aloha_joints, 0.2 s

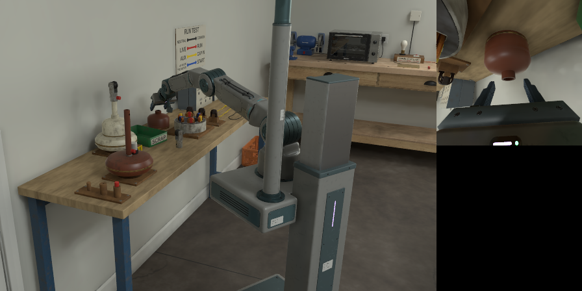R joints -7 69 -10 40 -3 23 15, 939 25 105, 76 -8 -65, 10 99 -1, 62. Torso joints 471. Base. Camera -1016 1000 667, 78 -53 -33, -56 -83 2
[-0.119, 1.200, -0.176, 0.701, -0.048, 0.395, 0.262, 0.57, 0.471, 0.000, 0.000, 0.000]

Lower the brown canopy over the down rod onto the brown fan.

[-0.119, 1.239, -0.186, 0.646, -0.047, 0.412, 0.278, 0.57, 0.471, 0.000, 0.000, 0.000]
